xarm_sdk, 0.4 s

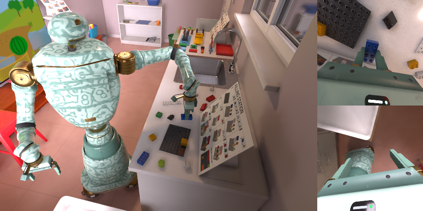R 362 -241 335, 0 0 -100, 0 -100 0, 110. L 280 536 489, 1 0 -100, -96 29 -1, 31. Base. Camera 965 169 1196, -74 21 -64, 27 96 1
right.set_servo_cartesian([361.6, -241.4, 334.6, -180.0, 0.0, 0.0])
right.set_gripper_position(850)
left.set_servo_cartesian([279.5, 535.8, 488.8, -179.5, 0.2, -106.8])
left.set_gripper_position(236)
base.move(0.0, 0.0, 0.0)

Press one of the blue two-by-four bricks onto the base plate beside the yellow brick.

right.set_servo_cartesian([362.0, -241.5, 334.4, -180.0, 0.0, 0.0])
left.set_servo_cartesian([312.2, 527.1, 504.2, -179.5, -0.3, -79.1])
left.set_gripper_position(160)
base.move(0.1, -0.1, 0.0)
